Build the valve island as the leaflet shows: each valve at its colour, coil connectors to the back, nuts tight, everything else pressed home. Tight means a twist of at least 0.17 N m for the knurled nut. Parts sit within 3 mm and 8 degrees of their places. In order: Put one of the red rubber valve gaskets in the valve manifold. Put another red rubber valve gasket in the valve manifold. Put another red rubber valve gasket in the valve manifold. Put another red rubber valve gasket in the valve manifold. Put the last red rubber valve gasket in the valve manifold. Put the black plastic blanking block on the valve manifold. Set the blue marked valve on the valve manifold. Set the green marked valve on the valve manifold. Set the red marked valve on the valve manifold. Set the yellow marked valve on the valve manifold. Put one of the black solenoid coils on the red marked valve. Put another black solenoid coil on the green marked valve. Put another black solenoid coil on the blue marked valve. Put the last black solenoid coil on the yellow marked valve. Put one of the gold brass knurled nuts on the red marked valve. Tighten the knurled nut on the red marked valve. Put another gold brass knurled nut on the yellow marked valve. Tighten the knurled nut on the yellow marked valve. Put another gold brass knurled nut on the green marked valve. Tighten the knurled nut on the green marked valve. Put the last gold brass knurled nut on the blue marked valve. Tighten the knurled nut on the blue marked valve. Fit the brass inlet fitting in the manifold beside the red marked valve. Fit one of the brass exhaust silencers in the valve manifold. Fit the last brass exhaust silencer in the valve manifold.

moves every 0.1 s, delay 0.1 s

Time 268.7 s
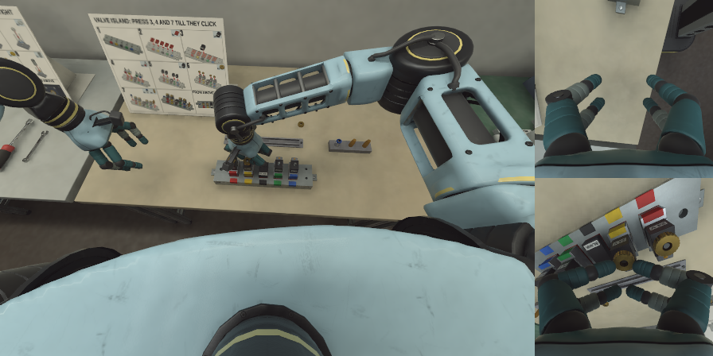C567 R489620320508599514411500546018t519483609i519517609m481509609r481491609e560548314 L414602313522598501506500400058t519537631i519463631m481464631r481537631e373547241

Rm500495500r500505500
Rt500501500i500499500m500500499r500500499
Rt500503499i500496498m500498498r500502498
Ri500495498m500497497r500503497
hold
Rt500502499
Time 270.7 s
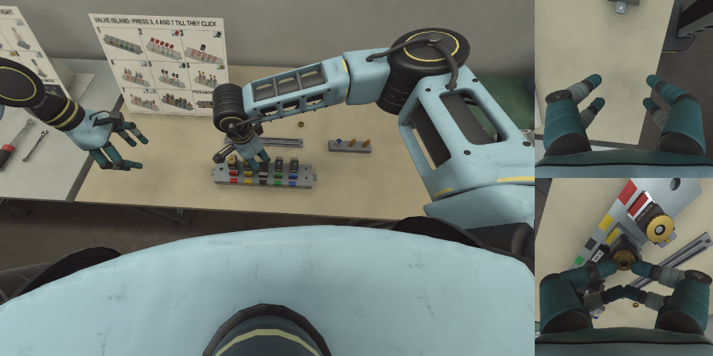C567 R491620319513599509444500583014t519485608i519515608m481506609r481494608e559549314 L414602313522598502506500400058t519537631i519463631m481464631r481537631e373547241

R504502488500569499500
R502502488501569499500
R500502488501569499500
R498502488500569499500
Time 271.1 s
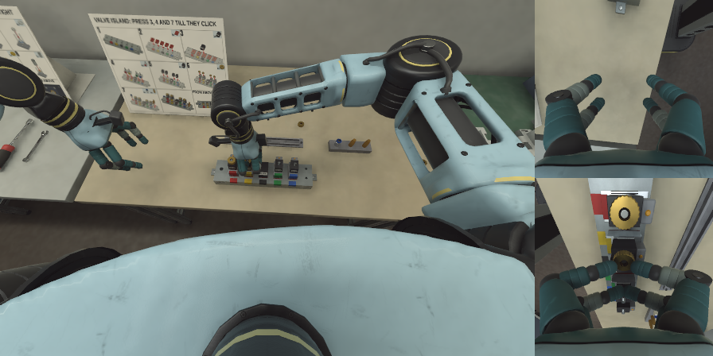C567 R492620315516599498514500599014t519485608i519515608m481506608r481494608e558551314 L414602313522598502506500400058t519537631i519463631m481464631r481537631e373547241

R496502489500569500500
R494502490500569500500
R492502492500569499500
R491502494500569499500
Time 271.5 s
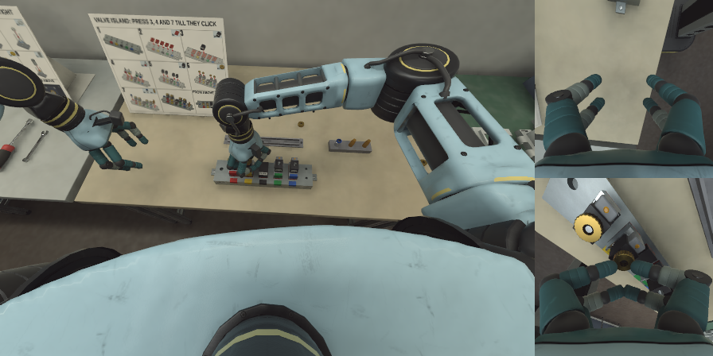C567 R490620311510599488577500564014t519485608i519515608m481506608r481494608e560553314 L414602313522598502506500400058t519537631i519463631m481464631r481537631e373547241

R490502496499569500500
R489502498500569500500
R489502500500569500500
R490502503500569500500
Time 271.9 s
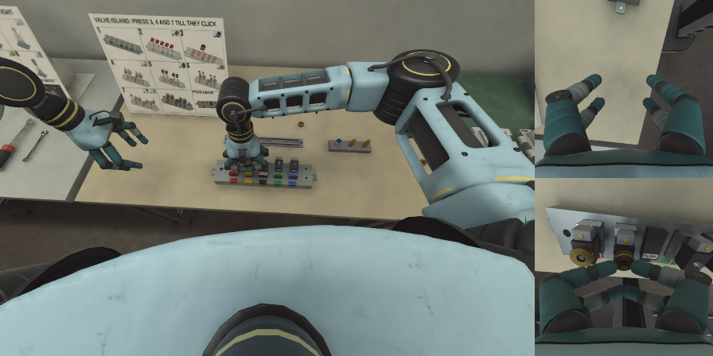C567 R486620310500599485600499495014t519485608i519515608m481506608r481494608e562555313 L414602313522598502506500400058t519537631i519463631m481464631r481537631e373547241

R490502505499569500500
R491502507499569501500
R493502508500570501500
R495502510500569501500e504497500
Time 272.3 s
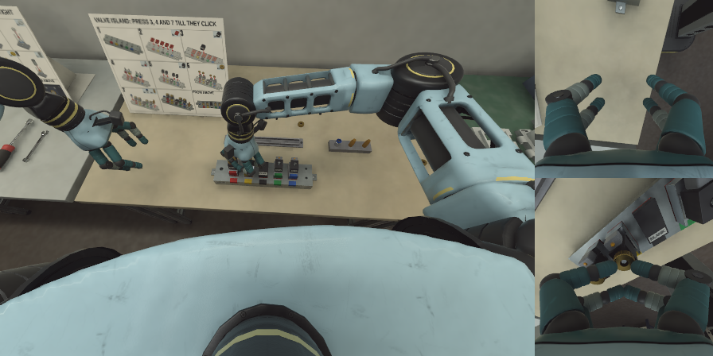C567 R483620312490599489571499429014t519486608i519515608m481506608r481494608e564556313 L414602313522598502506500400058t519537631i519463631m481464631r481537631e373547241

R497502511500569501500e503498500
R499502511500569501500
R501502512500569501500
R503502511500567501500
